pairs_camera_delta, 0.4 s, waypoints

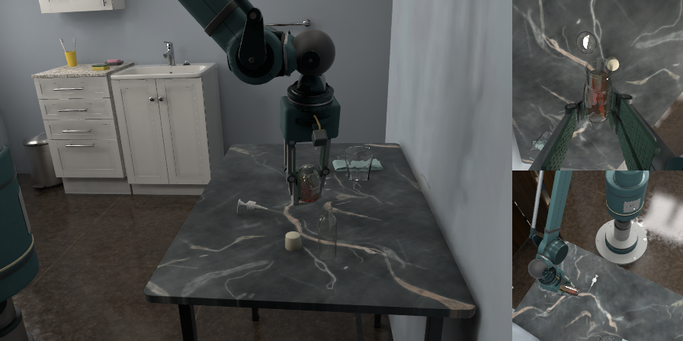R 109 39 997, 2 84 54, -99 8 -8, 40. Camera 518, -5 -93 -36

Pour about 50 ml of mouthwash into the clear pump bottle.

position x=+22 y=+4 z=+3 rotation rx=+11.0 ry=+0.1 rz=+0.8 grip=-11
